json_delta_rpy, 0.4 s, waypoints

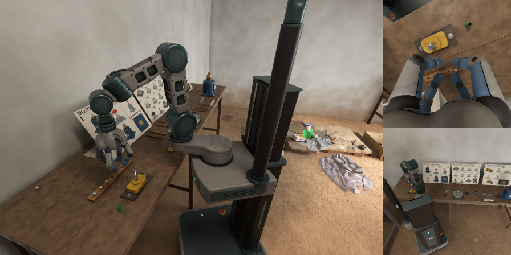R 484 31 139, 0 0 -100, 99 -11 0, 34, tips 0 -27 157, 27 0 157, 0 26 157, -27 0 157. Base. Camera 288 644 617, -15 -86 -49, -98 18 -1

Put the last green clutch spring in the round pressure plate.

{"arm": {"position": {"x": -5.1, "y": 117.6, "z": -71.5}, "rotation": {"roll": 0.3, "pitch": -0.1, "yaw": 6.7}, "grip": 0.22, "thumb": {"thumb_x": 0.0, "thumb_y": -0.1, "thumb_z": -0.1}, "index": {"index_x": 0.0, "index_y": 0.0, "index_z": -0.1}, "middle": {"middle_x": 0.0, "middle_y": -0.6, "middle_z": 0.3}, "ring": {"ring_x": -0.5, "ring_y": 0.0, "ring_z": 0.0}}, "base": {"forward": 0.1, "left": 0.0, "turn_left": 0.0}}
